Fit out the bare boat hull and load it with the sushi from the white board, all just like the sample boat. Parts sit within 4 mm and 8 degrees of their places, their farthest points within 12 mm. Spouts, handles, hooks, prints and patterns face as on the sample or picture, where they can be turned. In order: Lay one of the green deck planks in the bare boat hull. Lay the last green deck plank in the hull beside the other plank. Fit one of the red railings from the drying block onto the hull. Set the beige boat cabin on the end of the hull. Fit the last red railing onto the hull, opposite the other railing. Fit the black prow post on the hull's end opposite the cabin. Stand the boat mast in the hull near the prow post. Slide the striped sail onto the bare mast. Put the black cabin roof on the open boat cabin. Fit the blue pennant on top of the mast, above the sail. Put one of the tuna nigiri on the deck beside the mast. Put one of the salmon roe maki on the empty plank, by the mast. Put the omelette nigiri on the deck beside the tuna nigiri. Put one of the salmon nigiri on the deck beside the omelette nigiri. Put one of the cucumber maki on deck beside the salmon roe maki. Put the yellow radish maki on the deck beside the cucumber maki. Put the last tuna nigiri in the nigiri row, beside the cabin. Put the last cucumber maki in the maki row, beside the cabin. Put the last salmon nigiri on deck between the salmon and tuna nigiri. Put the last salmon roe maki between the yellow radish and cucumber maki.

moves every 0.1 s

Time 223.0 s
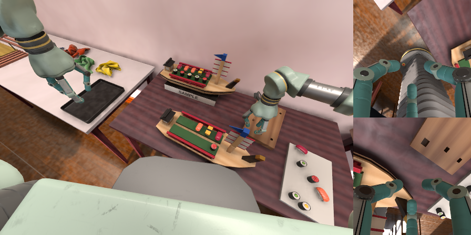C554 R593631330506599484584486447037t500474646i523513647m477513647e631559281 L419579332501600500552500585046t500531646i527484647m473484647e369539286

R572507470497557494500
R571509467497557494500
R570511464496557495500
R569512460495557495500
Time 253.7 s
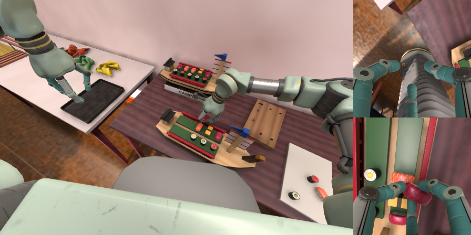C554 R537635345479598502578515560025t500480646i519510647m482510647e606561305 L419579332500600500552500585046t500531646i527484647m473484647e369539286

R423501516501471501500
R435503514501475501500
R447506510501480501500
R464508507500486500500
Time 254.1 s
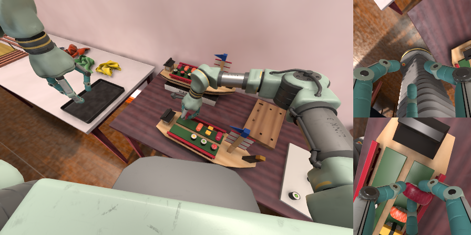C554 R513637351479598495555516582025t500480646i519510647m482510647e585562315 L419579332501600500552500585046t500531646i527484647m473484647e369539286

R477508504500491500500
R489505501
R496502500501498501500
hold
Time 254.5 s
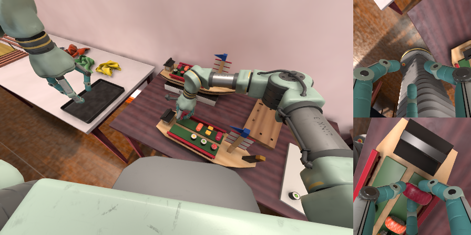C554 R508639351479598494550516585025t500480646i519510647m482510647e578564317 L419579332500600500552500585046t500531646i527484647m473484647e369539286

hold
hold
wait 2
R502498498
R503498498
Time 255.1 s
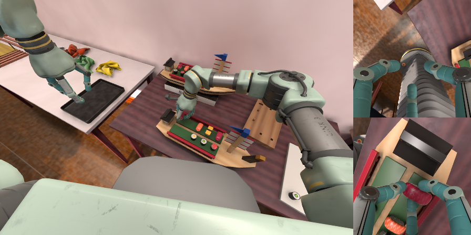C554 R508639351479598494550516585025t500480646i519510647m482510647e578564317 L419579332501600500552500585046t500531646i527484647m473484647e369539286

hold
hold
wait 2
R501502499500500499500i496498499m504497498
R501506500
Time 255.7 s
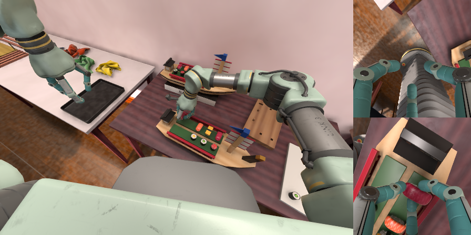C554 R508639352479598494550516585025t500480646i519510647m482510647e578564317 L419579332500600500552500585046t500531646i527484647m473484647e369539286

R501511500501501499500t500502499i497499499
R502514500501501499500
R502514500m503498499
R502513500m503499499
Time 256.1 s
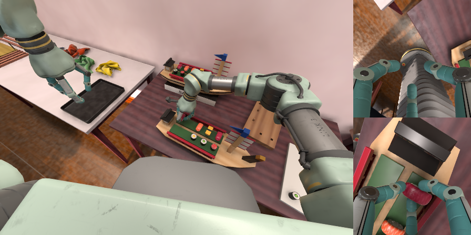C554 R509643352480598495551515585025t500480646i519510647m482509647e577566317 L419579332501600500552500585046t500531646i527484647m473484647e369539286

R501510499t500502500
R501506499
hold
hold
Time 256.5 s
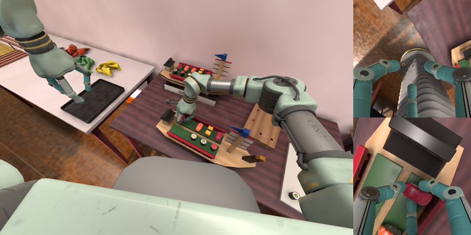C554 R509646352480598495551514585025t500480647i519510647m482509647e577568317 L419579332500600500552500585046t500531646i527484647m473484647e369539286

R501500498
hold
hold
R501499499t500501499i499499499m502499499
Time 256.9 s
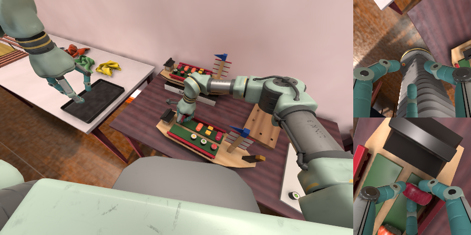C554 R509646352480598495551514585025t500480647i519510647m482509647e577568317 L419579332500600500552500585046t500531646i527484647m473484647e369539286

R501498499t500499500i500499500m500499500
Rt500498500i501501500m499501500
R500496498t500497500i502502500m497502500
R501491498t500496500i503502500m497502500
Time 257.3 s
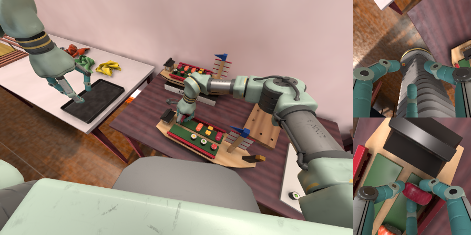C554 R509646352480598495551514585029t500478647i520511647m480510647e577568317 L419579332500600500552500585046t500531646i527484647m473484647e369539286

R503484498500501500500t500497500
R511475498500504499500i501501500
R522470497500508499500
R541473495499515498500i499500500
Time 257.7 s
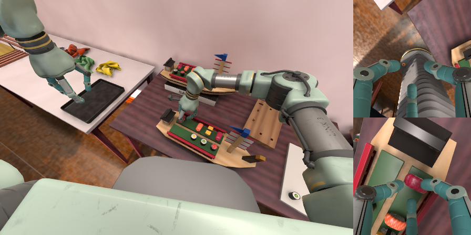C554 R513639352481598496555514582034t500475647i522512647m478511647e580564316 L419579332501600500552500585046t500531646i527484647m473484647e369539286

R558479493499522498500m500501499
R573486491498527497500
R580490489498530497500
R583493486497531497500
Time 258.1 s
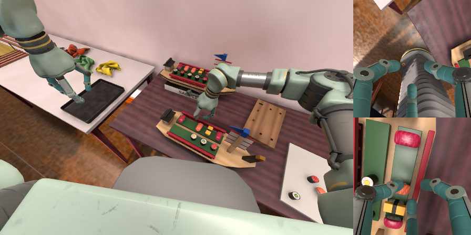C554 R536634349483599500578513562033t500475647i521512647m478512646e598559310 L419579332500600500552500585046t500531646i527484647m473484647e369539286

R583494483496532497500
R582494479496533497500
R581495475495534497500m501500500
R579497470495535498500
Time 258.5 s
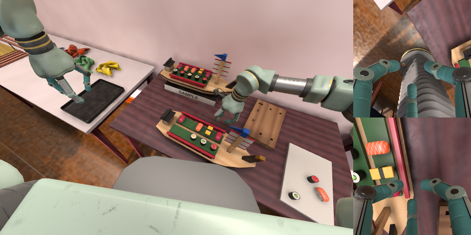C554 R562633343487599501595513528033t500475647i521512647m479512646e617557297 L419579332501600500552500585046t500531646i527484647m473484647e369539286

R578499465495536498500
R575500459495536499500
R571502454495536499500
R566504448495536500500
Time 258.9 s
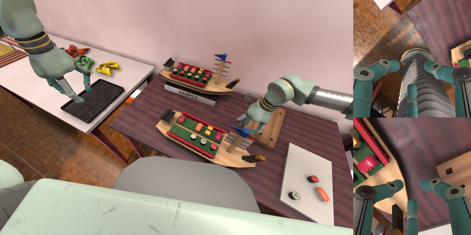C554 R587633330488599501598512487033t500475647i521512647m479512646e633556278 L419579332501600500552500585046t500531646i527484647m473484647e369539286

R561506442495536500500
R556507437495536501500
R551508433495535501500
R547510430495534501500
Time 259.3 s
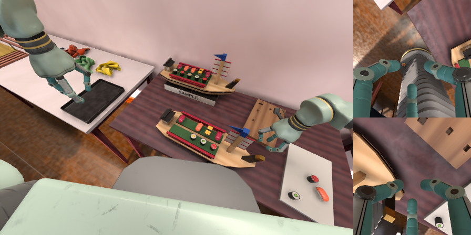C554 R605636310487599500585511448033t500475647i521512647m479512646e644557253 L419579332500600500552500585046t500531646i527484647m473484647e368539286

R543511427495533502500
R539512425496532502500
R535513424496532503500
R532513425497531503500
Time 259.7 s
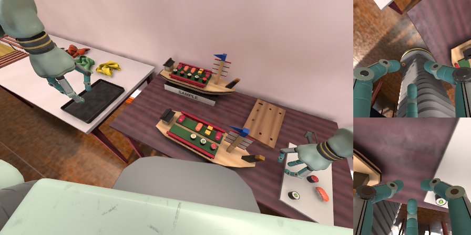C554 R618640286485599501560510420033t500475647i521512647m479512646e647556226 L419579333500600500552500585046t500531646i527484647m473484647e368539287

R529514428497529503500
R524516438498524503500e490490442
R519519450498519502500e491494458
R512519467499512501500e495498476
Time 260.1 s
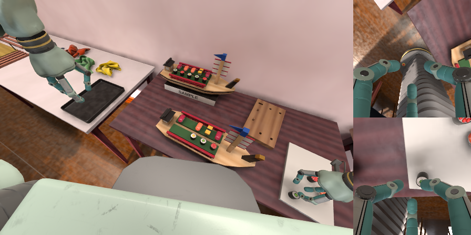C554 R625645268482598503538510408033t500475647i521512647m479512646e644552205 L419578333500600500552500585046t500531646i527484647m473484647e369539287

R507516481499507501500e498500490
R503509491e500500498
R501504496500501500500e500501500
hold
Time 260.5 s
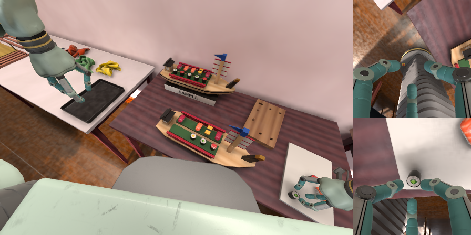C554 R627649263482598504532509406033t500475647i521512647m479512646e643553202 L419579333500600500552500585046t500531646i527484647m473484647e369539287

hold
hold
hold
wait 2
R498499501
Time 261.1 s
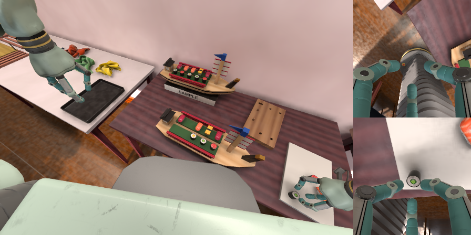C554 R627649263482598504532509406033t500475647i521512647m479512646e643553202 L419578333500600500552500585046t500531646i527484647m473484647e369539287

hold
hold
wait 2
R500503499500501500500t500498500i502501499m498501500
R500507499500502500500
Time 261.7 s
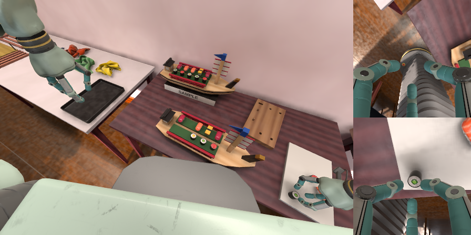C554 R626649264482598504532509406033t500475647i521512647m479512646e643553203 L419578333500600500552500585046t500531646i527484647m473484647e369539287

R500512499500504500500
R499515499500505500500i501501500
R499517499500505500500
R499518499
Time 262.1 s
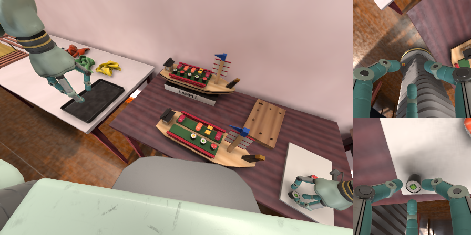C554 R626654264482598504527509404037t500473647i523513646m477513646e644554205 L419578333500600500552500585046t500531646i527484647m473484647e369539287

R500516498
R500513499
hold
hold
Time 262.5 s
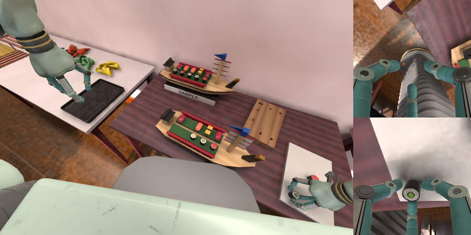C554 R626659263482598505526509404037t500473647i523513646m477513646e645555208 L419578333500600500552500585046t500531646i527484647m473484647e369539287

R500500499
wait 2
R499499499
Rt500505500i496498500m504498500
hold
Rt500505500m504498500
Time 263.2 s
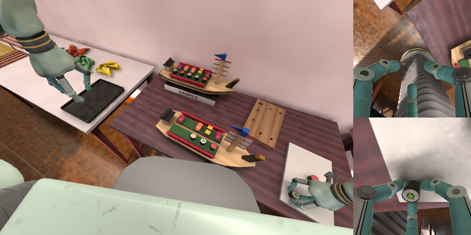C554 R626660263482598505526509404031t500477647i521512646m480512646e645555209 L419578333500600500552500585046t500531646i527484647m473484647e369539287

Rt500505500i496498500m504498500
Rt500505500i496498500m504498500
Rt500501500i499499500m499500500
Rt500503498i496498498m504497498
hold
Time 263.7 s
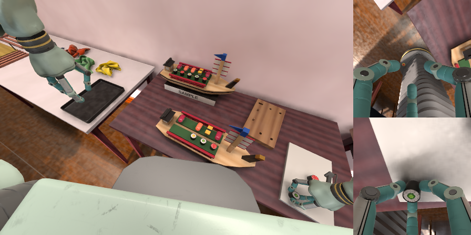C554 R626660263482598505526509404027t500480647i519511647m481511647e645555209 L419578333500600500552500585046t500531646i527484647m473484647e369539287

R499496500t500505498i495497498m506497498
R499490502
R495481508
R490471518m504497498
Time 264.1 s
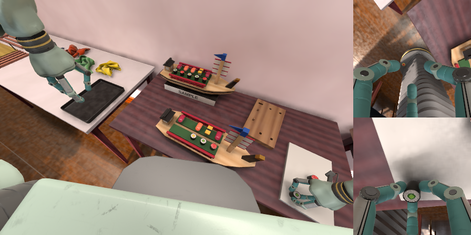C554 R626657264482598505526509404025t500481646i518511646m483511646e645554208 L419578333500600500552500585046t500531646i527484647m473484647e369539287

R483465532
R476462546
R470462556
R466462562500501501500
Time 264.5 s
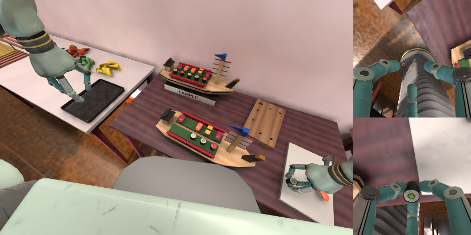C554 R619646277482598505526509404024t500481646i518511646m483511646e646555214 L419578333500600500552500585046t500531646i527484647m473484647e369539287

R464462563
R462462562e503501564
R460462560
R458461558
